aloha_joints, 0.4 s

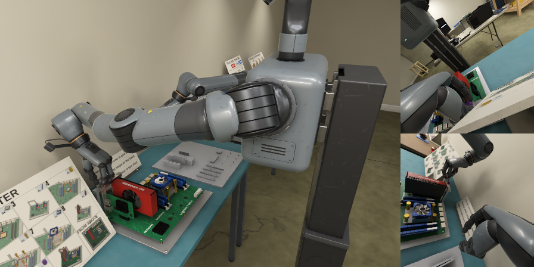R joints 27 71 -39 124 63 -53 12, 533 -185 209, 0 0 -100, 74 67 0, 7, tips 16 30 124, 25 63 125, 6 44 74, -13 40 67. L joints 69 22 -59 40 92 -113 -141, 595 165 153, 0 1 -100, 99 13 0, 9, tips 18 -33 123, 25 -58 125, 6 -59 124, -13 -42 57. Torso joints 777. Base. Camera -33 741 702, 37 -83 -43, -91 -41 0
[1.210, 0.383, -1.027, 0.697, 1.605, -1.976, -2.460, 0.09, 0.018, -0.033, 0.123, 0.025, -0.058, 0.125, 0.006, -0.059, 0.124, -0.013, -0.042, 0.057, 0.473, 1.234, -0.678, 2.157, 1.101, -0.916, 0.216, 0.08, 0.016, 0.030, 0.124, 0.025, 0.063, 0.125, 0.006, 0.044, 0.074, -0.013, 0.040, 0.067, 0.777, 0.000, 0.000, 0.000]

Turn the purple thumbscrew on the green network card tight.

[1.054, 0.607, -0.884, 1.006, 1.763, -1.727, -1.822, 0.20, 0.017, -0.028, 0.123, 0.025, -0.065, 0.125, 0.006, -0.064, 0.124, -0.013, -0.040, 0.064, 0.473, 1.235, -0.677, 2.159, 1.100, -0.917, 0.217, 0.08, 0.016, 0.029, 0.124, 0.025, 0.062, 0.125, 0.006, 0.044, 0.075, -0.013, 0.041, 0.066, 0.777, 0.000, 0.000, 0.000]
